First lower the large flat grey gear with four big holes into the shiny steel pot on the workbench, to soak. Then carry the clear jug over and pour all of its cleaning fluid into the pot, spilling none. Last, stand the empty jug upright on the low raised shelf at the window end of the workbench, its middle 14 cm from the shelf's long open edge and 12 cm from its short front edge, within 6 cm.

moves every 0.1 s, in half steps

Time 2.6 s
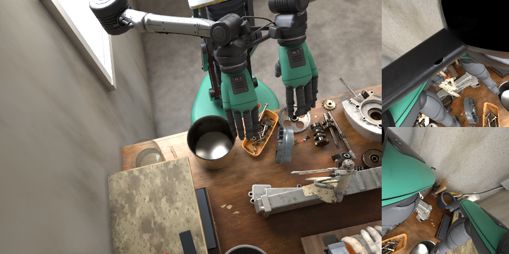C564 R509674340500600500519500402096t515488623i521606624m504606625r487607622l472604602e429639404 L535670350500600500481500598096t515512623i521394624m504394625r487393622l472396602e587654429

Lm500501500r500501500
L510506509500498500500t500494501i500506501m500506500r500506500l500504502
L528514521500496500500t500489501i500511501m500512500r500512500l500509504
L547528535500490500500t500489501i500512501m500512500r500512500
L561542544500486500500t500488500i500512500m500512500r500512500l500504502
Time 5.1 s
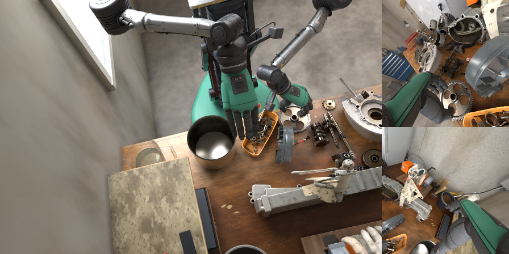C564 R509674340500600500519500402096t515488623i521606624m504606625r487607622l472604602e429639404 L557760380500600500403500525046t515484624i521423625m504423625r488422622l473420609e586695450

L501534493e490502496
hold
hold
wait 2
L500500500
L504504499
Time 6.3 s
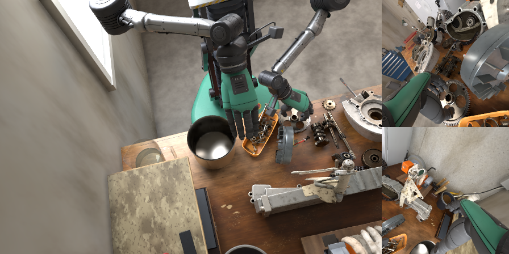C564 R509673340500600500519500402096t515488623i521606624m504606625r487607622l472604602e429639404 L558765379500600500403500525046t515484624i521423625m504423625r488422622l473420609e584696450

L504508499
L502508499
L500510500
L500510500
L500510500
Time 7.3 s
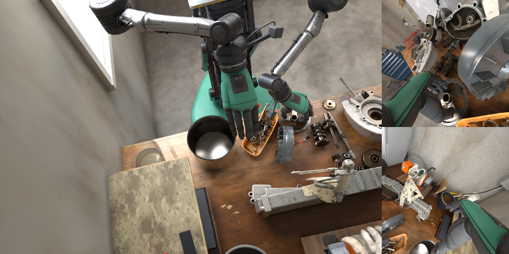C564 R509673341500600500519500402096t515488623i521606624m504606625r487607622l472604602e429639404 L558768378501600500403501524046t515484624i521423625m504423625r488422622l473420609e583696450

L501500502
L501500502
hold
Lt500496500i500504500m500503500r500503500l500503500
Lt500494500i500505500m500505500r500505500l500504500
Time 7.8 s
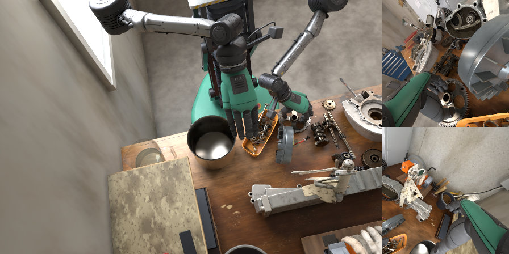C564 R509673340500600500519500402096t515488623i521606624m504606625r487607622l472604602e429639404 L559768378500600500403500524043t515483625i521425625m504424625r488423622l473422609e583696450

Li500505500r500505500l500504500
Lt500494499i500505500m500505500r500505500l500504500
Lt500494499i500505500m500505500r500505500l500505500
Lt500495500i500505500m500505500r500505500l500505500
Li500505500m500505500r500505500l500505500
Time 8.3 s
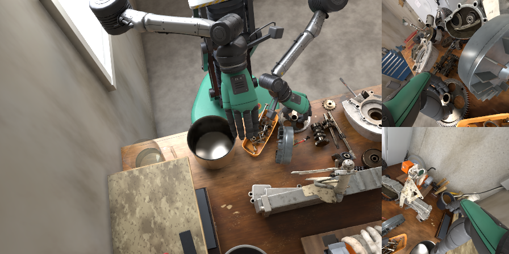C564 R509673340500600500519500402096t515488623i521606624m504606625r487607622l472604602e429639404 L559768378500600500403501524029t515476624i521432626m504431625r488432622l473429609e583696450

Lt500496500i500501500m500499500r500505500l500505500
Lt500495500m500499500r500505500l500505500
Lt500492498i500506499m500503499r500505500l500505500
Lt501481495i500513497m500508498r500503500
Lt503472489i499518494m500511496
L501494502t502475491i499516495m500509497
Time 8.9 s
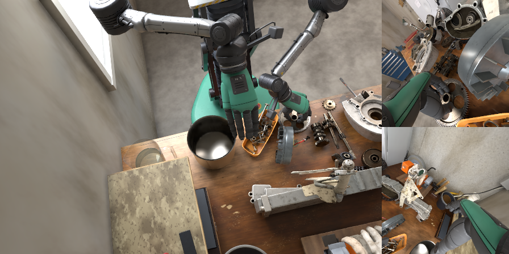C564 R509674340500600500519500402096t515488623i521606624m504606625r487607622l472604602e429639404 L559768378500600500403500524025t515472624i521434626m504432625r488439622l473436609e583696450

L501474508t502480494i499513496m501507498
L502446514500502500500t502479494m501508498
L500424517500504500500t502476492i499515495m501509497
L499412518500510500500t502473490i499517494m500510496
L490420513500522500500t503472489
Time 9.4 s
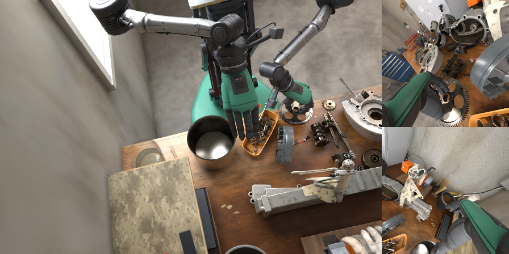C564 R509674340500600500519500402096t515488623i521606624m504606625r487607622l472604602e429639404 L558755382500600500404500528024t515472624i521434626m504432626r488439622l473436609e590694452

L481434507502532499500t503470489i499519494m501513496r500502500l500503500e531474496
L477450501502536499500e523476493
L475460497501538497500e517480495
L473466498502538499500e516482496
L473466498502538499500e516480496
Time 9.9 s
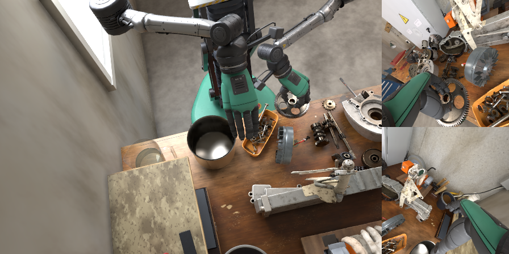C564 R509674340500600501519500402096t515488623i521606624m504606625r487607622l472604602e429639404 L553742382502600501418501557024t515472624i522434626m504432626r488440622l473439609e596689451

L473466498502538499500e516482496
L473464496500538500500e516482496
L473468496500538500500e514482497
L469468493502538499500e510482494
L464468491502538499500e504482490
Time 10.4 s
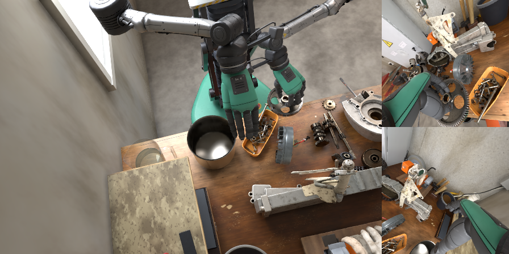C564 R509673340500600500519500402096t515488623i521606624m504606625r487607622l472604602e429639404 L545734381503600502443500582024t515472624i522434626m504432626r488441622l473439609e600684450

L459470490500538500500e499486487
L452472487500538500500e494488485
L446476483500538500500e487488479
L438478480500538500500e479488474
L429482475500538500500e470490469
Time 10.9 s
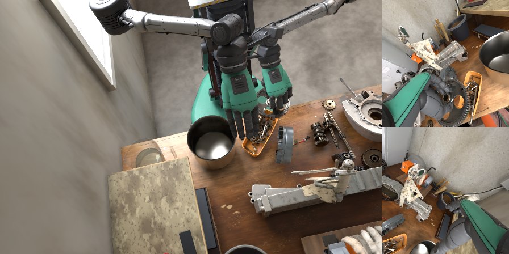C564 R509674340500600500519500402096t515488623i521606624m504606625r487607622l472604602e429639404 L532728377504600501475500597024t515472624i522434626m504432626r488441622l473439609e597681445

L416486467501538502500e455494464
L407492462501536502500e443496460
L402496460501534502500e434494460
L399500457499530503500e426494461
L397500458499528503500e419492464
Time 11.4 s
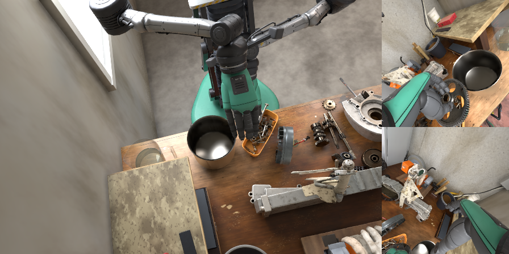C564 R509674340500600500519500402096t515488623i521606624m504606625r487607622l472604602e429639404 L508728366503600501507498600024t515472624i522434626m504432626r488441622l473439609e581679435

L399500457499528503500e416490467
L401500458499528503500e413486472
L409502461499526503500e414484479
L425500470499520503500t504470488m500513494e431476483
L449500480499514503500e451474485
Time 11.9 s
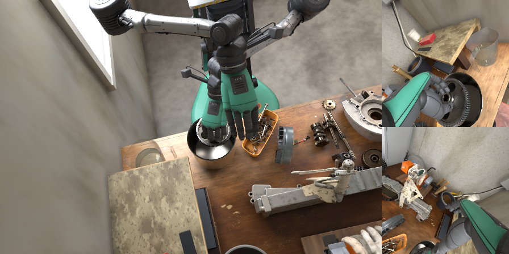C564 R509673340500600500519500402096t515488623i521606624m504606625r487607622l472604602e429639404 L485729356502600501529498596024t515472624i522434626m504432626r488441622l473439609e559675428

L476498488e475484493
L494494496e492494497
Le502498499
hold
L501496502
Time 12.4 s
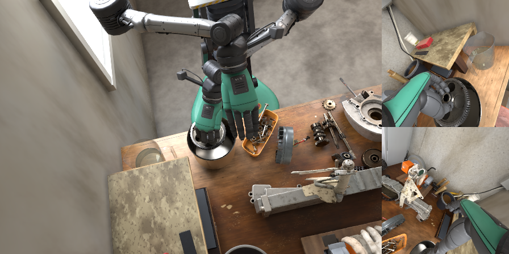C564 R509674340500600500519500402096t515488623i521606624m504606625r487607622l472604602e429639404 L480729354501600501533499594024t516472624i522434626m504432626r488441622l473439609e556673427

hold
L504502500
L512512497e507490495
L512524497502500499500e506490498
L508530499e496500500
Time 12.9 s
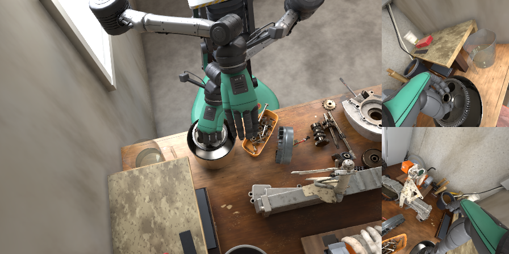C564 R509674340500600500519500402096t515488623i521606624m504606625r487607622l472604602e429639404 L482732353501600501533498594024t517472624i522434626m504432626r488441622l473439609e557672427

L498538501t502471489i498520493m501513495e487512505
L497542499e483516507
L496548501e479518506
L496552500e473522509
L497558499e468528513
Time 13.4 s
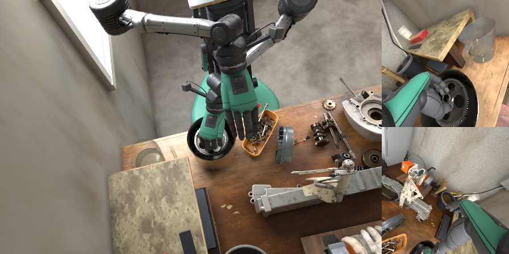C564 R509674340500600500519500402096t515488623i521606624m504606625r487607622l472604602e429639404 L481745353502600502533498594024t516472624i521434626m504433626r488441622l473439609e552676429

L499560498
L500560500498500501500t501470489
L498560501496500501500
L498552501
L500542500498500501500
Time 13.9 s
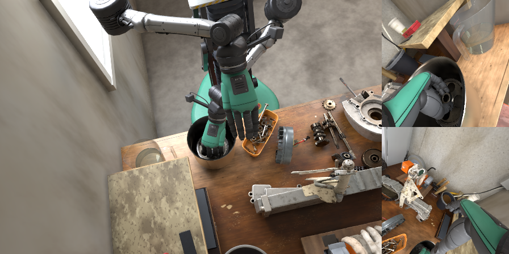C564 R509674340500600500519500402096t515488623i521606624m504606625r487607622l472604602e429639404 L481762353501600501533499594024t516472624i521434626m504433626r488441622l473439609e543683434

L501530502499500503500
L501518502
L500508500
L500502500
hold
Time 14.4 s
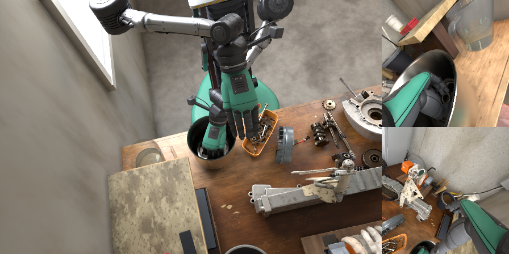C564 R509673341500600500519500402096t515488623i521606624m504606625r487607622l472604602e429639404 L481767353500600500533500594024t516473624i521435626m504433625r488441622l473439609e538684436

hold
L500498500
hold
hold
L500498500
L500500500t500475492i500515495m501510496
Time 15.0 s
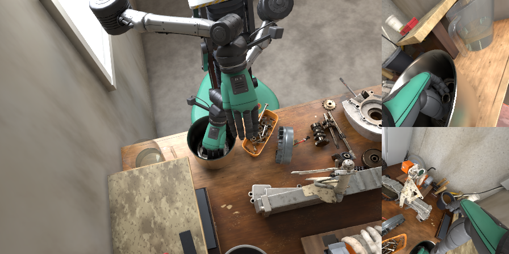C564 R509674340500600500519500402096t515488623i521606624m504606625r487607622l472604602e429639404 L481767353500600500533500594024t516473624i521435626m504433625r488441622l473439609e538684435

Lt500490498i500506499m500504499
Lt500501500i500499500m500499500
Lm500499500r500498500l500498500
Lt500501500i499498500m500498500r500497500l500497500
Lt500501500i499498500m500498500r500497500l500497500
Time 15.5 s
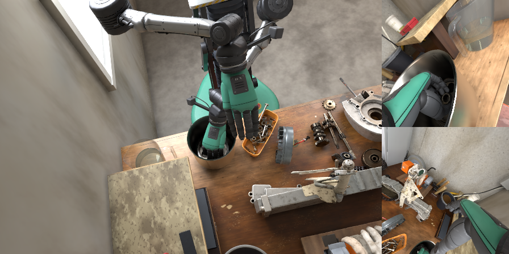C564 R509674340500600500519500402096t515488623i521606624m504606625r487607622l472604602e429639404 L481767352500600500533500594029t515475625i521432626m503431626r488438622l473437609e538684436

Lt500505500i500495500m500495500r500494500l500494500
Lt500509499i500492499m500490499r500490500l499486500
Lt500507499m501490499r500490500l500489500
Lt500503500i500497500m501494500r500491500l500492500
L500496500m500501500
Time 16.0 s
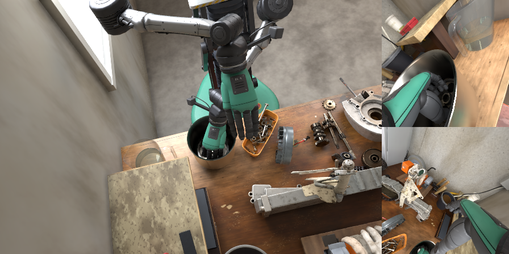C564 R509674340500600500519500402096t515488623i521606624m504606625r487607622l472604602e429639404 L481767353500600500533500594046t515483624i520424625m504420625r488425622l472423609e538684436

L501480502t500499500m500504500l500498500
L501456502m500504500
L503428501
R500500500 L503408501
R495512493496500491500 L502396499
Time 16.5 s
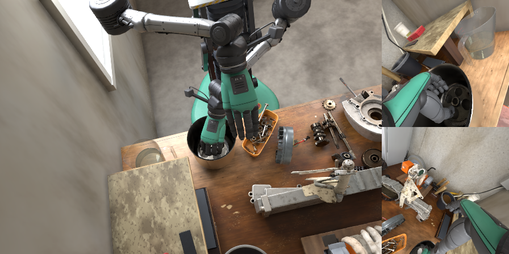C564 R509674340501600500519500402096t515488623i521606624m504606625r487607622l472604602e429639404 L481751353500600500533500594043t515482624i520425626m504424625r488424622l472422609e549681432

R490528485492500480500 L503394501e544460476
R485540478490500470500 L520404511502498499500
R484546476488500466500 L544418523
R483550474488500464500 L571442536500496500500
R485550474487500462500 L589462544500494500500
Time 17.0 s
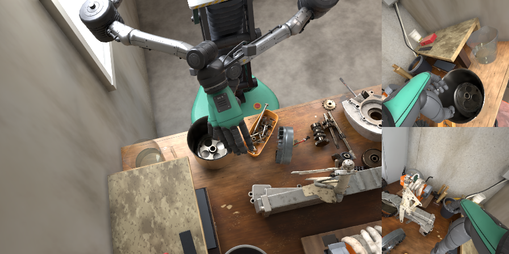C564 R506685334529595490517485403096t515488623i521606624m504606625r487607622l472604602e417649408 L492729358500600499531501595042t515482624i520425626m504424625r488424622l472422609e568674429

R486550476487502462500 L597474549502494499500e603494525
R484550476488502464500 L596474550502494499500e599488531
R482548477490504463500 L594470546502494499500e595486537
R478546479491506463500 L594468542502494499500e588484542
R478544483493510462500 L593462538503494501500e583478544
